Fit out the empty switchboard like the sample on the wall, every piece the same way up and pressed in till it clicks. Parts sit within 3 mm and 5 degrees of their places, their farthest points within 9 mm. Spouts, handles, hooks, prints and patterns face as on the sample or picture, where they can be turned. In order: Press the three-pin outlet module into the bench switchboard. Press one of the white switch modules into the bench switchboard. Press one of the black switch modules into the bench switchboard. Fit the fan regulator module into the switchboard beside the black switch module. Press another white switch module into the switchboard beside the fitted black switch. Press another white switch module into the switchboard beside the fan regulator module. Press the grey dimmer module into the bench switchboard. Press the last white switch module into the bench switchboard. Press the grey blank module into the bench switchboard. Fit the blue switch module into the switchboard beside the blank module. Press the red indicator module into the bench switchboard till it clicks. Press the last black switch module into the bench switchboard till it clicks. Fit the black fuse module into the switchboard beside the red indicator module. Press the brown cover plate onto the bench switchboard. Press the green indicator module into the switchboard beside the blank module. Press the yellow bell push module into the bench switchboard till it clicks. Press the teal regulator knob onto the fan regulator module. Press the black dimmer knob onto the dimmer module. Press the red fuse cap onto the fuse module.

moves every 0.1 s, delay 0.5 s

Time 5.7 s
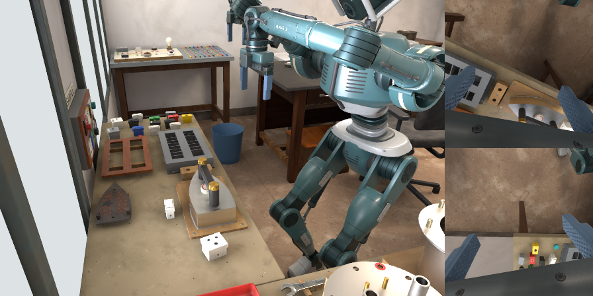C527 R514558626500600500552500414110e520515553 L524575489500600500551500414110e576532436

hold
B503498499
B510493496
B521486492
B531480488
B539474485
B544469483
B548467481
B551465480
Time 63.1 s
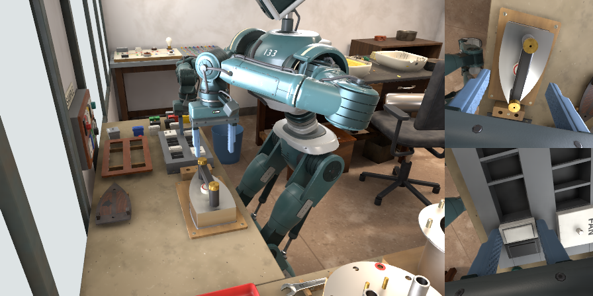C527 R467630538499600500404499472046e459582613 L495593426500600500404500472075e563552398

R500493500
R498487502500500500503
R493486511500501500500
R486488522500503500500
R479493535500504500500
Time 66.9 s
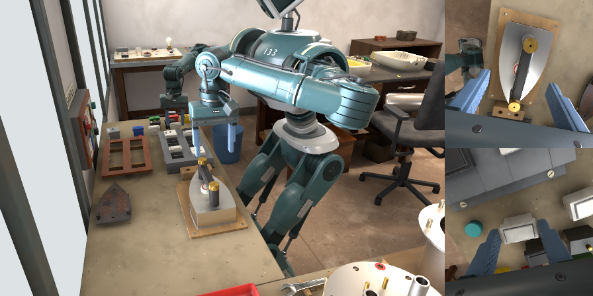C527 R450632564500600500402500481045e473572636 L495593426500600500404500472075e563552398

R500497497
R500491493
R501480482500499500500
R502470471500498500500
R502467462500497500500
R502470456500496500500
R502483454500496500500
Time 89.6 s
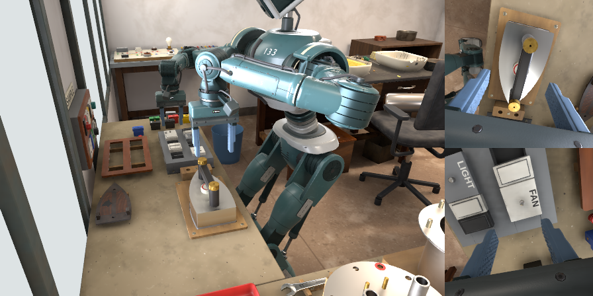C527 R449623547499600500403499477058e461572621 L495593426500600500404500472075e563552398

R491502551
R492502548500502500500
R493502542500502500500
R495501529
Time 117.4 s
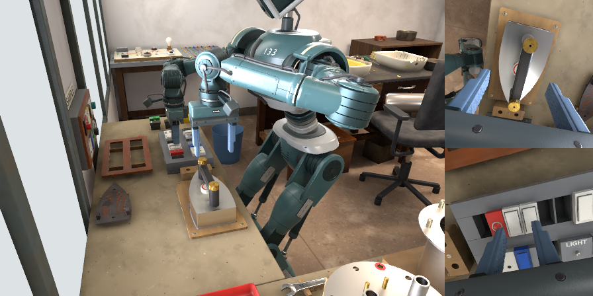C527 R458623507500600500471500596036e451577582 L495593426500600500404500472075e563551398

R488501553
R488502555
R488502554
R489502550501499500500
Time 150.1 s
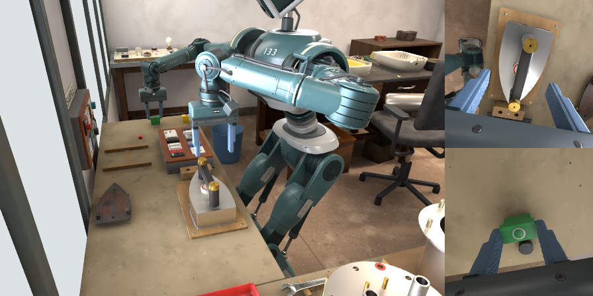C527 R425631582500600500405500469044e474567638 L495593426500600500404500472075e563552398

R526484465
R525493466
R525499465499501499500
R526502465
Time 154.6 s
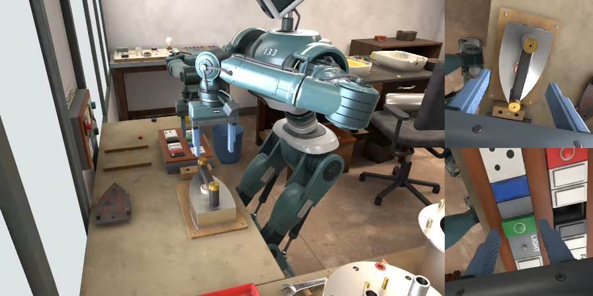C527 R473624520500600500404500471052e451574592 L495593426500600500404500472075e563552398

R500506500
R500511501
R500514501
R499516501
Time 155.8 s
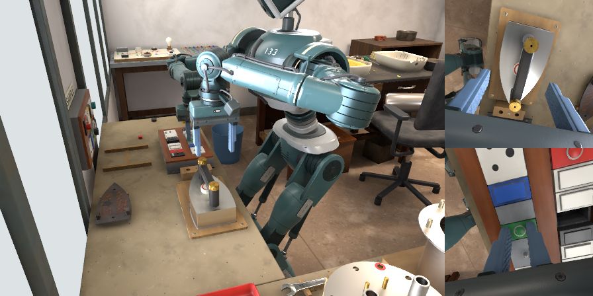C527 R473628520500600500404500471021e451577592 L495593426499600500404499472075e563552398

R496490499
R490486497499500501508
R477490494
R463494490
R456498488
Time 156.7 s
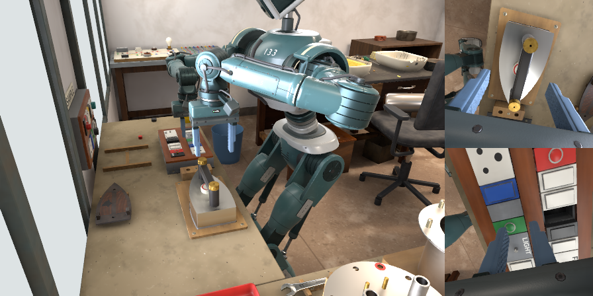C527 R469624519500600500404500471028e451574592 L495593426500600500404500472075e563552398

R497502499
hold
R501501500
hold
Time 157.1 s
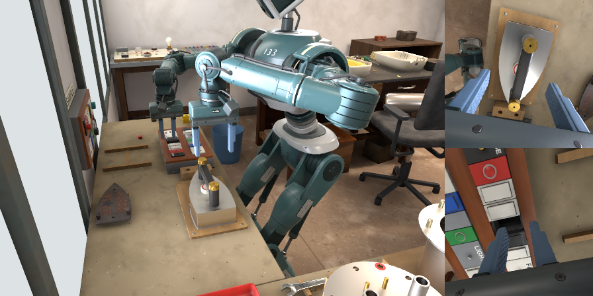C527 R450624513500600500404500471029e450573589 L495593426500600500404500472075e563552398

hold
R500504500
R500508500
R500511500
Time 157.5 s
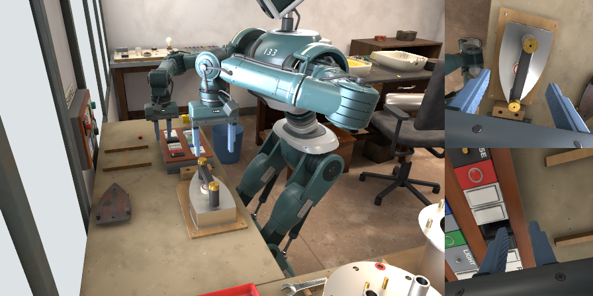C527 R447625512500600500404500471029e450573588 L495593426500600500404500472075e563552398

R500511500
R500509500
R500506500
hold
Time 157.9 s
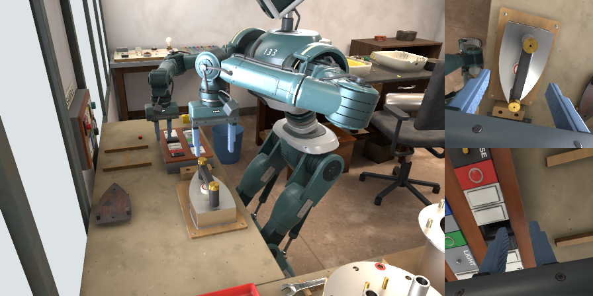C527 R447625512500600500404500471029e450573588 L495593426500600500404500472075e563552398

hold
R500500500500501500482
hold
hold
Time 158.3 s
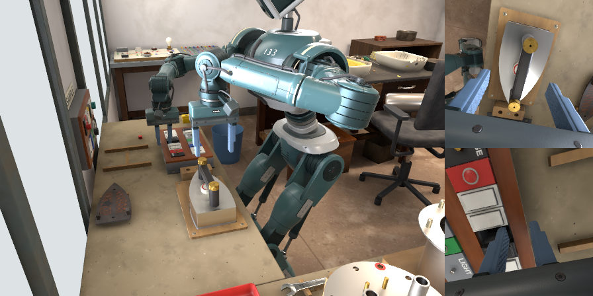C527 R447630512500600500404500471029e450575588 L495593426500600500404500472075e563552398

hold
hold
hold
R501499501
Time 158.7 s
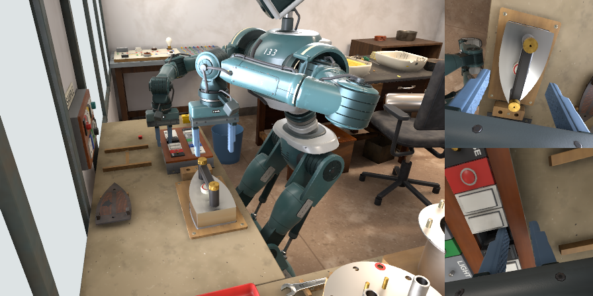C527 R447630512500600500404500472023e450575588 L495593426500600500404500472075e563552398

hold
R501498500
hold
hold
R501498501500500500510
R501499501500500500508
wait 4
R500494500
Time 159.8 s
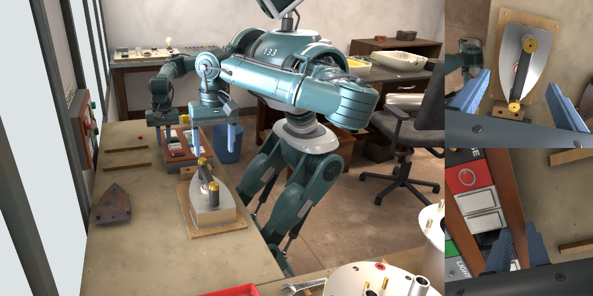C527 R447630512500600500404500472019e450575588 L495593426500600500404500472075e563552398

R500487501500501500529
R501484507500508500500
R503486514500516500500
R504491521500525500500
R505497527500532500500
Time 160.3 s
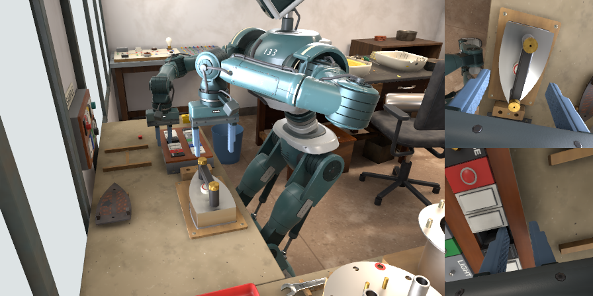C527 R447630513500600500404500472027e450575588 L495593426500600500404500472075e563552398

R505500530499535499500
R505500531499536499500e508497530
R505500531500536500500e509496530
R505500530500536500500
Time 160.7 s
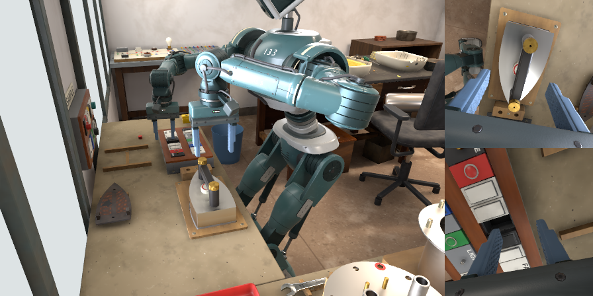C527 R448624516499600500401499484050e450573591 L495593426500600500404500472075e563552398

R505501531500536500500
R505501531500536500500
R505500530499536499500
R505500530499536499500
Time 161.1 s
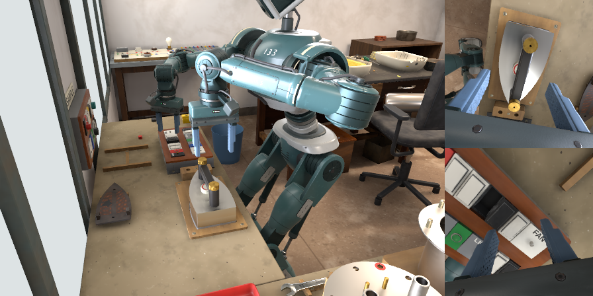C527 R450623528500600500406500534056e453573604 L495593426500600500404500472075e563552398

R505500531500536500500
R506501531500536500500
R506501530500536500500
R505501530500535500500
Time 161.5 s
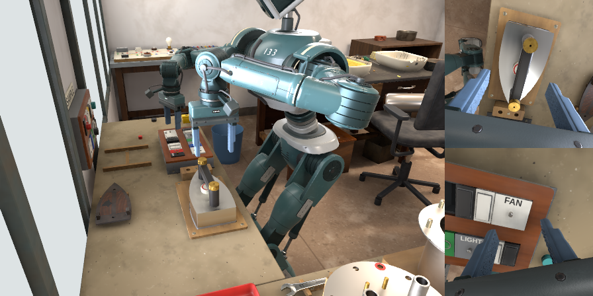C527 R452623542499600500437499578056e458572617 L495593426500600500404500472075e563552398

R505501530500536499500
R505501531499536499500
R505502530499535500500
R505502530500535500500
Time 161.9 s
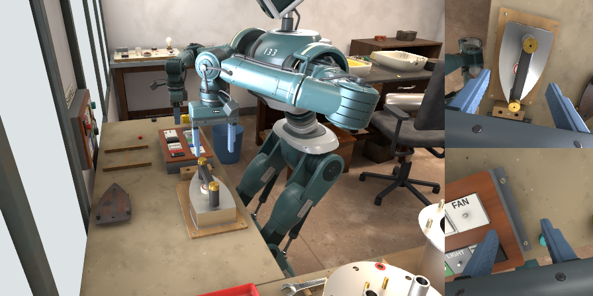C527 R454623554499600500481500598056e467571630 L495593426500600500404500472075e563552398

R505501531500536500500
R505501530500536500500
R505501528500533500500
R504501525500528500500
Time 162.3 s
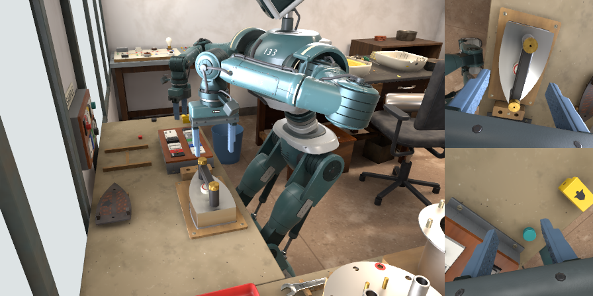C527 R456624567500600500535500594056e477567641 L495593426500600500404500472075e563552398

R503501517500519500500
R501500509500511500500
R500500503
hold
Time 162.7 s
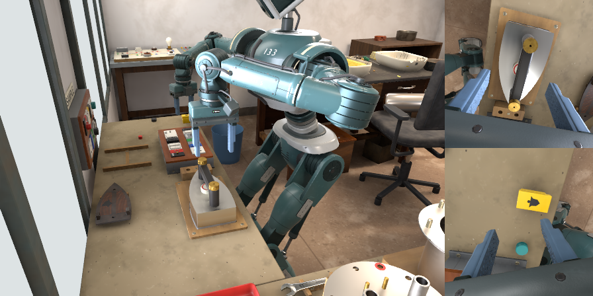C527 R458625580499600500578500562056e490560650 L495593426500600500404500472075e563552398

hold
R500504499500501500500
R500507499
R500510499500501500500
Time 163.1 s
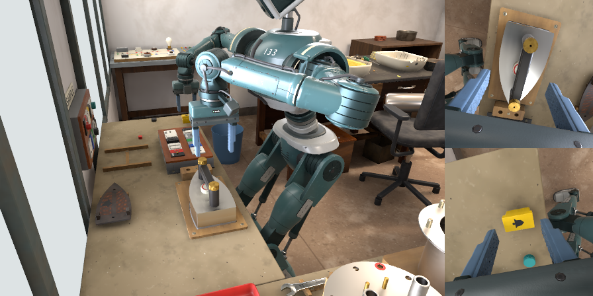C527 R459625590499600500596501529056e498556653 L495593426500600500404500472075e563552398

R500513500
R500512500500501500500
R500509500
R500506499
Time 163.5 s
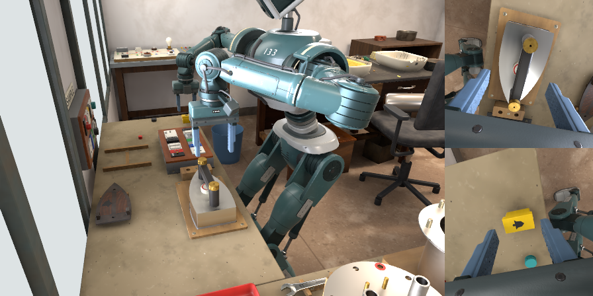C527 R459625590499600500596501527056e497556653 L495593426500600500404500472075e563552398

R500504500
hold
hold
R500500500500500500479
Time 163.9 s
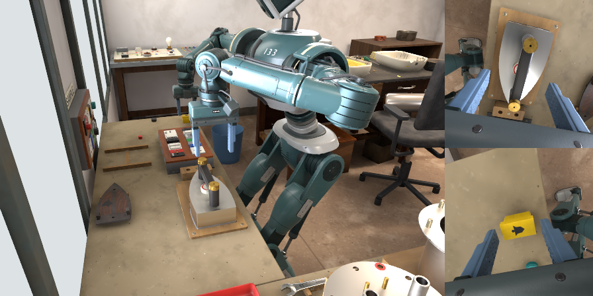C527 R459630590499600500597500526056e496557653 L495593426500600500404500472075e563552398

hold
hold
hold
hold
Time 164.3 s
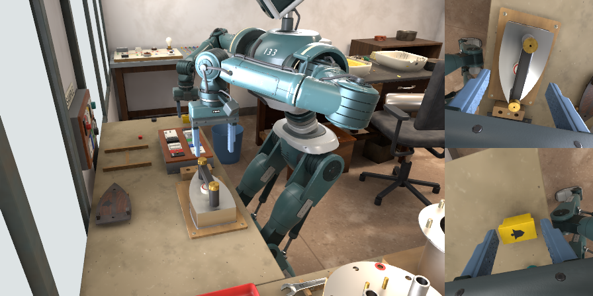C527 R459632590499600500597500526056e496557653 L495593426500600500404500472075e563552398

hold
R500494499
R500486498500498500500
R500473493500491500500
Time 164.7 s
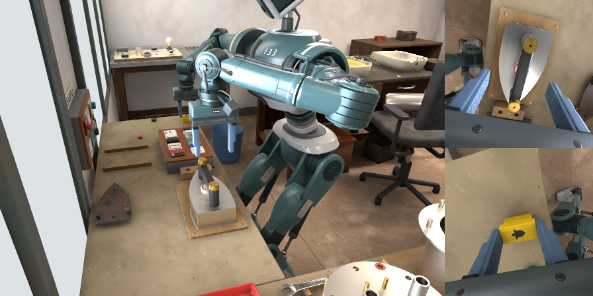C527 R459632590499600500597500526044e496557653 L495593426500600500404500472075e563552398

R500462487500484500500
R499456479500475499500
R498455473500468499500
R498459471501465500500
R498467470501464500500e465506479 Le500500501
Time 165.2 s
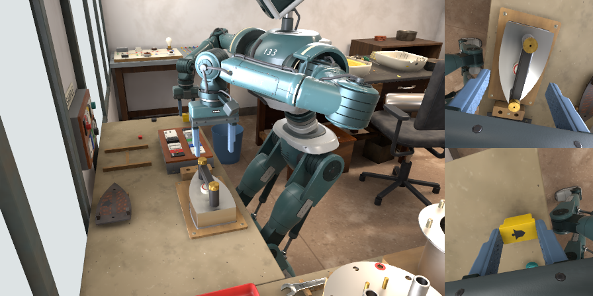C527 R459630589499600500596500527044e496557653 L495593426500600500404500472075e563552398

R498480470500464500500
R498491470500464500500
R498498470501464500500
R498500470500464500500
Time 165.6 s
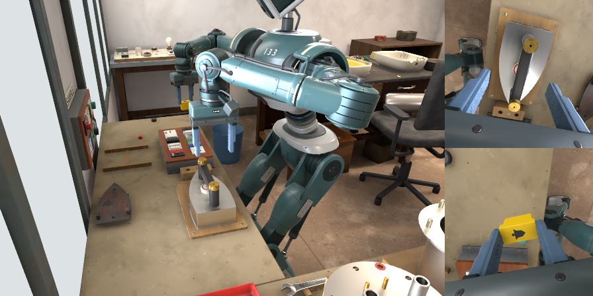C527 R459611581500600500581500559044e490559650 L495593426500600500404500472075e563552398

R498501470500464500500
R498500470500464500500
R498500471500465500500
R498500471500464501500e482497474
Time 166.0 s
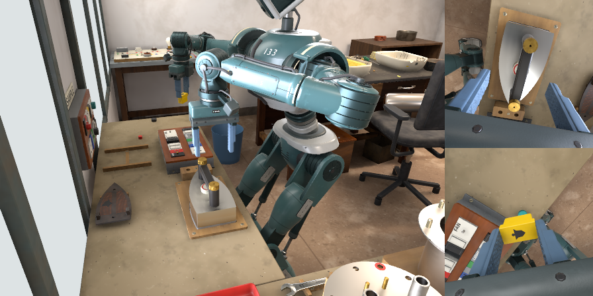C527 R458602569500600500544500590044e475562640 L495593426500600500404500472075e563552398

R498500471500464501500e483492473
R498500470500464500500e484494472
R498500471500465500500e486494472
R498499470500464500500e488490473
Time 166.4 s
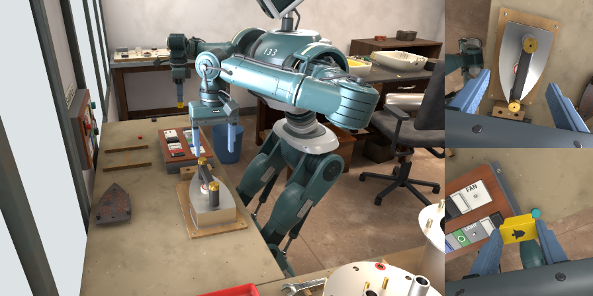C527 R458602555500600500484500599044e464565627 L495593426500600500404500472075e563552398

R498500471500464500500e489494471
R498502471500464501500e491498472
R498510471500464500500 Le500501500
R498517471500464500500
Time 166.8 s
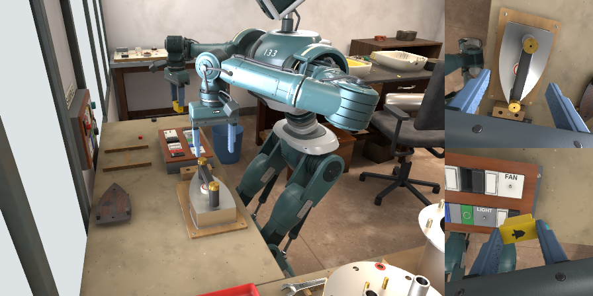C527 R457602544500600500440499580044e456564615 L495593426500600500404500472075e563552398

R498530473500467500500
R497534476500471501500
R499530484500479501500
R499517492500489500500
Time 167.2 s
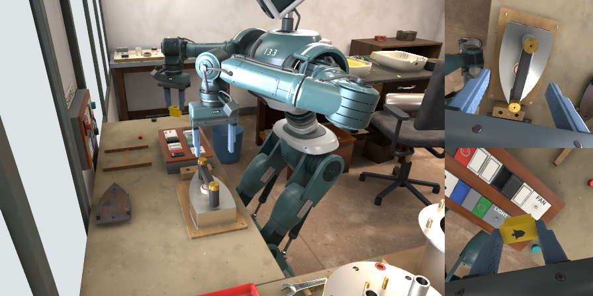C527 R456602529500600500405500531044e451562603 L495593426500600500404500472075e563551398

R500507497500496500500
hold
hold
hold
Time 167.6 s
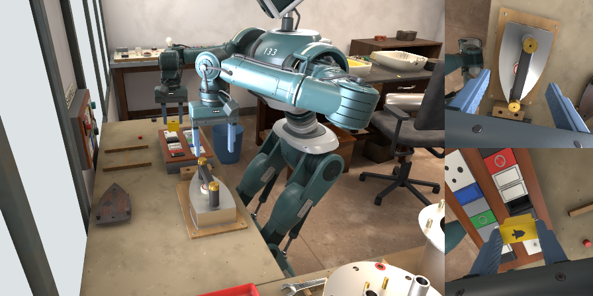C527 R456613517500600500402500482044e449568591 L495593426500600500404500472075e563552398

R500504500500500500500
R499508500500499500500
R500511500
R500512500
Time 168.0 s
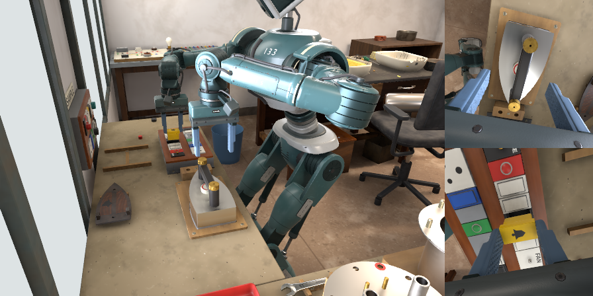C527 R455618515500600500404500472044e450570589 L495593426500600500404500472075e563552398

R500512500e500501501
R500512500e500501501
R500511500e501505501
R500510500
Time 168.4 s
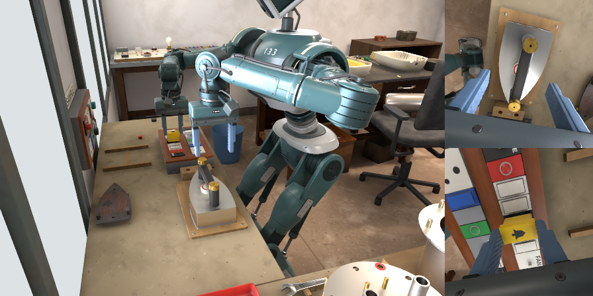C527 R455620515500600500404500471044e450570590 L495593426500600500404500472075e563552398

R500508500
R500508500500500500510
R500505500500500500509
hold
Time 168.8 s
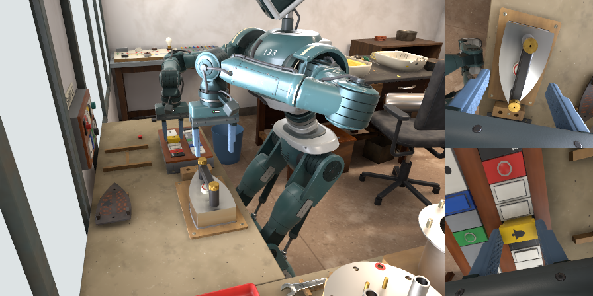C527 R455626515500600500404500471044e450572590 L495593426500600500404500472075e563552398

hold
R500498500
R500493500
R500488500
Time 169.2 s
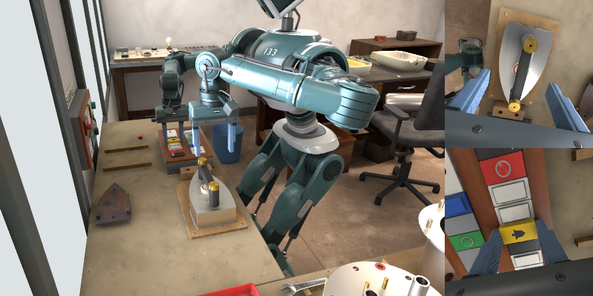C527 R455628515499600500404499471049e450573590 L495593426500600500404500472075e563552398

R500488501
R500492501
R500496500
hold
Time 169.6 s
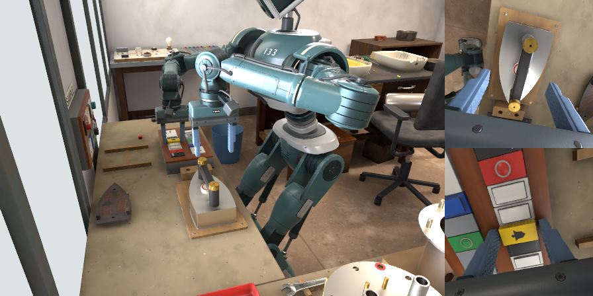C527 R455628515499600500404499471053e450574590 L495593426500600500404500472075e563552398

hold
R500500500500500500468
hold
hold
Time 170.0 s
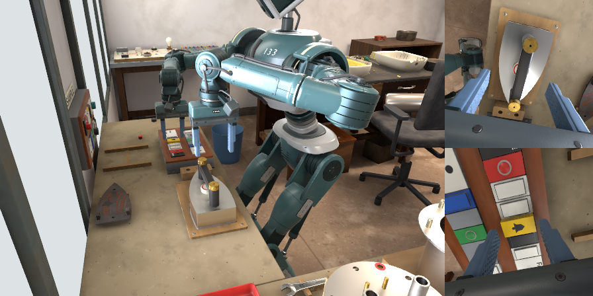C527 R455624515499600500404499471053e450572590 L495593426500600500404500472075e563552398

hold
hold
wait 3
R500501500
R500506500
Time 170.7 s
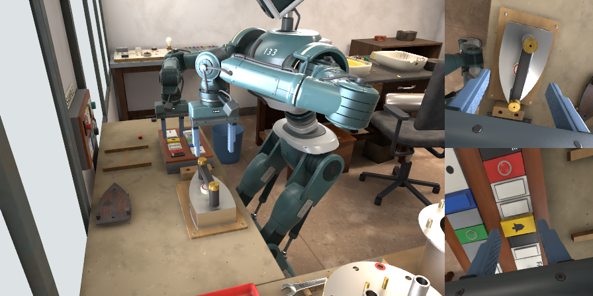C527 R455624515499600500404499471048e450571590 L495593426500600500404500472075e563552398

R500511500
R500514500
R500516500
R500520500
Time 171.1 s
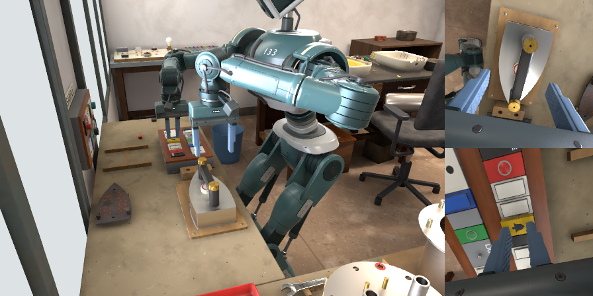C527 R455624515499600500404499471021e450571590 L495593426500600500404500472075e563552398

R500521500
R500517500
hold
hold
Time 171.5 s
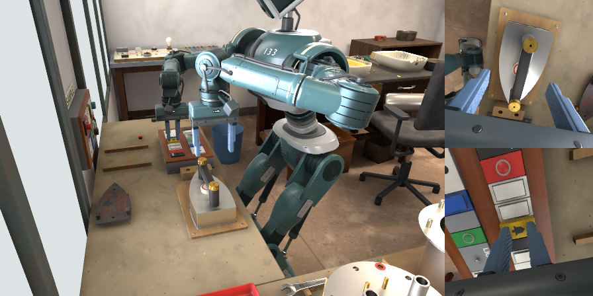C527 R455626515499600500404499471021e450573590 L495593426500600500404499472075e563552398

R500507500
R501497501
R502490504
R502486510500500500515
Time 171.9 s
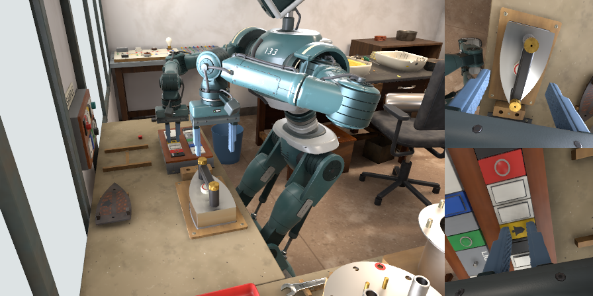C527 R455628515499600500404499471021e450574590 L495593426499600500404499472075e563552398

R505490524
R509495538
R512499548
R513500553
